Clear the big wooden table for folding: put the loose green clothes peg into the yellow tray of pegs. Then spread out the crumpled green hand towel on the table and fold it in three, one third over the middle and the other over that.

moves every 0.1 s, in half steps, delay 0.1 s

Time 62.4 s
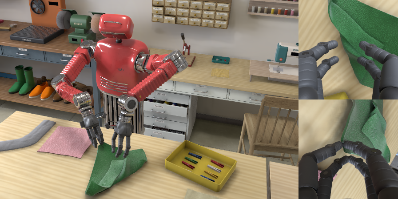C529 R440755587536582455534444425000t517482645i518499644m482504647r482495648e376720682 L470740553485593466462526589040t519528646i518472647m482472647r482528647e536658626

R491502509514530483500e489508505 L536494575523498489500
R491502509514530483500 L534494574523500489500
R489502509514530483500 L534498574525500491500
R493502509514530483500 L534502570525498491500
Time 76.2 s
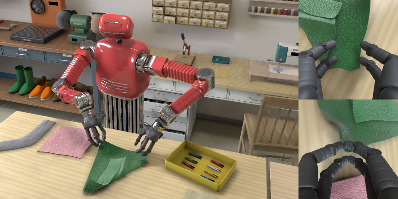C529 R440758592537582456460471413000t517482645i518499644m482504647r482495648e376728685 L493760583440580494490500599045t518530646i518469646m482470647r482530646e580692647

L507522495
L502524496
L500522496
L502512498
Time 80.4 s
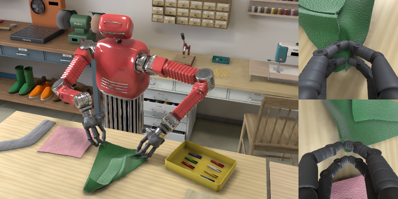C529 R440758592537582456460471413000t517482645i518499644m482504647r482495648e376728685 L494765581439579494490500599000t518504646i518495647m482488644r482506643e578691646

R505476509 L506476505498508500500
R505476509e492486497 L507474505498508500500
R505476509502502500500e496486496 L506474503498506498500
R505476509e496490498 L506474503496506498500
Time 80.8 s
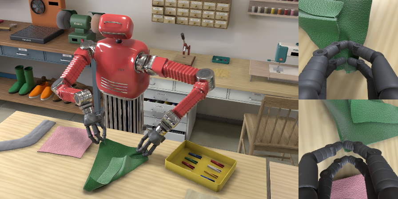C529 R441754594537582456459472413000t517482645i518499644m482504647r482495648e374726685 L495761582439579496495502600000t518504646i518495647m482488644r482505643e580692647

R505478509 L506474505496508500500
R505478509500500498500 L506474505498508500500
R505476509 L506476503498508498500
R503476510 L506476503498508498500
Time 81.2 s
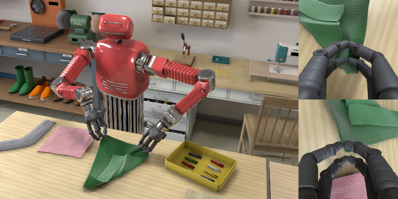C529 R442750595537582456458473413000t517482645i518499644m482504647r482495648e374725685 L496756583440580497500504600000t518504646i518495647m482488644r482505643e581693648

R503476510502502500500 L506476505498508500500
R505476509 L506474505498508500500
R507478509500502498500 L506474503498506500500
R505478509 L506474503498506498500
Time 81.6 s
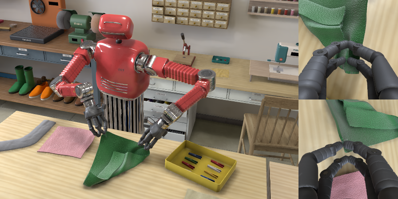C529 R443745597537582457457474414000t517482645i518499644m482504647r482495648e374723684 L497752583440580500506505600000t518504646i518495647m482488644r482505643e581694649

R503478508 L506476503496508498500
R505476509 L506474503496508500500
R505476511502502498500 L507476505498508500500
R505476511 L507476505498508498500
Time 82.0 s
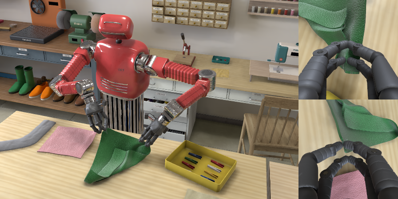C529 R444741599537582456456474414000t517482645i518499644m482504647r482495648e373722684 L498747583441581501511507599000t518504646i518495647m482488644r482505643e581694649

R505476509 L506474503498508498500
R505478509 L504474502498508500500
R505478509 L506474505498508500500
R505478509500502498500 L506476505496506498500
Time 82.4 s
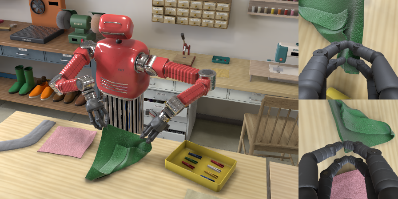C529 R445737600538582457455475414000t517482645i518499644m482504647r482495648e373720683 L499742584442581503517508598000t518504646i518495647m482488644r482505643e581693649

R505476509 L506476505496506498500
R505476511 L506476505498508500500
R505476511502500500500 L506474503498508500500
R505476509502502500500 L506474503498508498500
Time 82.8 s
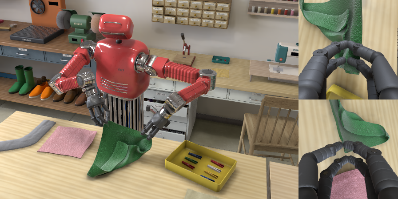C529 R446732602538582457454476414000t517482645i518499644m482504647r482495648e373718682 L501737585443582505523510597000t518504646i518495647m482488644r482505643e581692649

R505478509 L506474505498508498500
R505478511500502498500 L506474505498508500500
R505476511 L506476505498508500500
R503476508 L505476507496508498500
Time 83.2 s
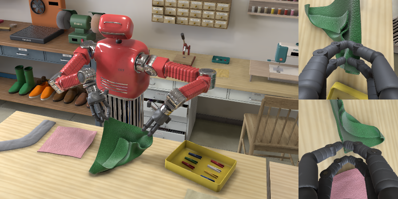C529 R447727604538582457453477415000t517482645i518499644m482504647r482495648e374716682 L502732585444582507528512595000t518504646i518495647m482488644r482505643e581691649

R503476508 L505474507496508498500
R505476511502502498500 L505476507498508500500
R505476511 L506476505498508500500
R505478511 L507476505498508498500
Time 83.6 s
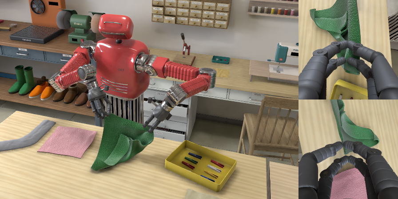C529 R447723606538582457452478415000t517482645i518499644m482504647r482495648e374714681 L503728586445583508534513593000t518504646i518495647m482488644r482505643e581690649

R507476511 L507474507496506498500
R507476511 L505474507496506500500
R505476511500502500500 L505476507498506500500
R505476511 L505476507
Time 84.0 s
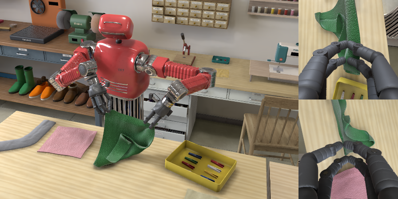C529 R449719607538582457452478415000t517482645i518499644m482504647r482495648e374712681 L504723587446584509538515591000t518504646i518495647m482488644r482505643e581689649

R505476511e496484500 L505476509500500498500
R505478513 L505476509500500498500
R505476513 L505476509
R505478511 L505478507
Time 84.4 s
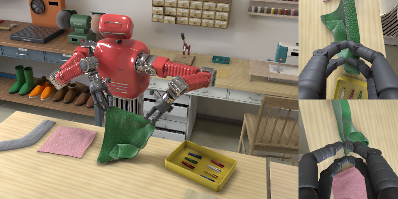C529 R450715609538582457451478416000t517482645i518499644m482504647r482495648e374709680 L505718589447584509540515591000t518504646i518495647m482488644r482505643e581688649

R503486506 L506486505
hold
R500496502500500498500
hold
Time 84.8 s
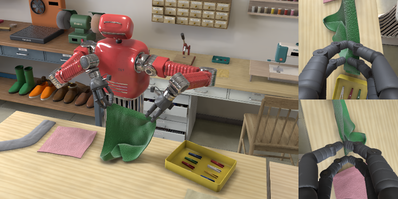C529 R450712611538582457451478415000t517482645i518499644m482504647r482495648e375707680 L506716589447584510540515591000t518504646i518495647m482488644r482505643e581688649

hold
hold
R503488506 L502488504
R505480511 L503480506498500498500
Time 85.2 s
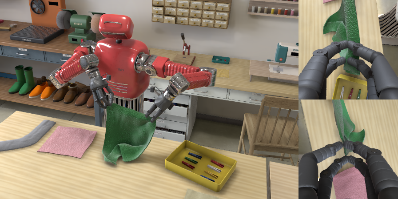C529 R450712611539582457451479415000t517482645i518499644m482504647r482495648e374708680 L506716589447584510540515591000t518504646i518495647m482488644r482505643e581688649

R507476513 L505474509
R505476511 L505476511
R505476511 L505476509
R505478511 L505476509
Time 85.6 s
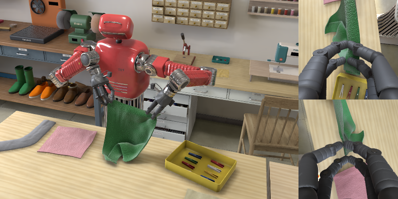C529 R451708613539582457451479415000t517482645i518499644m482504647r482495648e375705680 L506712591448585509540515591000t518504646i518495647m482488644r482505643e581687650

R505478513 L505476511500500498500
R505478513 L505478511
R505478513 L505478511
R507476513 L505478509
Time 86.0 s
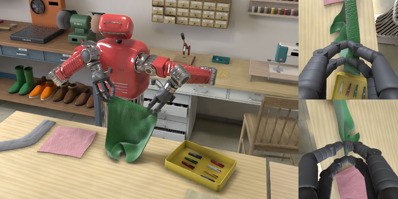C529 R452703615539582457451479415000t517482645i518499644m482504647r482495648e376702679 L507707593449585509540514591000t518504646i518495647m482488644r482505643e581687650

R507476513 L505476511
R507476513 L507476511500500498500
R505478513 L505478511
R505478513 L505478511
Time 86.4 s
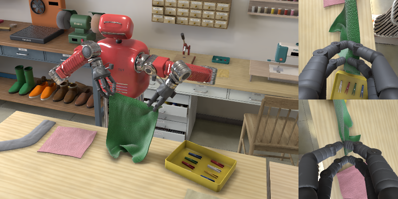C529 R453699617539582457451479416000t517482645i518499644m482504647r482495648e376700679 L508703594449586509540514591000t518504646i518495647m482488644r482505643e581686650

R505478511 L505478511
R507476511 L505478511500500498500
R505476513 L505478511
R505478513 L505476511
